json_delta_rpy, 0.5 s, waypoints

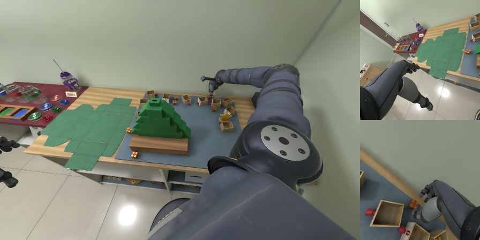R 500 -705 63, 0 0 -100, 73 -68 0, 24, tips 15 19 124, 15 74 125, 6 43 74, -10 40 66, -22 39 60. L 459 180 332, 0 0 -100, -100 0 0, 96, tips 15 12 123, 21 -106 124, 4 -106 125, -13 -107 122, -28 -104 102. Base. Head -42 50. Camera 107 -52 618, 48 -43 -77, -67 -74 0

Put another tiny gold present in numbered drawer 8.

{"right": {"position": {"x": 0.1, "y": -0.6, "z": -24.3}, "rotation": {"roll": 0.2, "pitch": -0.3, "yaw": 0.0}, "grip": 0.26, "thumb": {"thumb_x": 0.1, "thumb_y": -0.6, "thumb_z": 0.2}, "index": {"index_x": 0.0, "index_y": 0.8, "index_z": 0.2}, "middle": {"middle_x": 0.0, "middle_y": 0.0, "middle_z": 0.1}, "ring": {"ring_x": 0.0, "ring_y": -0.1, "ring_z": 0.2}, "little": {"little_x": 0.2, "little_y": 0.0, "little_z": 0.1}}, "left": {"position": {"x": 0.2, "y": 0.1, "z": -0.1}}}
